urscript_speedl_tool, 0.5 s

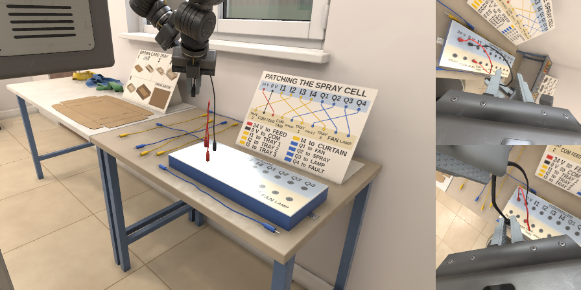R -66 200 851, -7 87 50, 100 8 0, 11. L -61 115 906, 68 70 -20, 61 -70 -38, 30. Base. Camera 1208, 1 40 92, 100 -1 0

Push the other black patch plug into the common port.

speedl(in_tool([-0.135, -0.079, 0.069, -0.07, 0.18, -0.06]), a=5) # right
rq_move(255) # right
speedl(in_tool([0.085, 0.013, -0.043, 0.05, -0.15, 0.32]), a=5) # left
rq_move(184) # left
set_base([0.000, 0.000, 0.000])
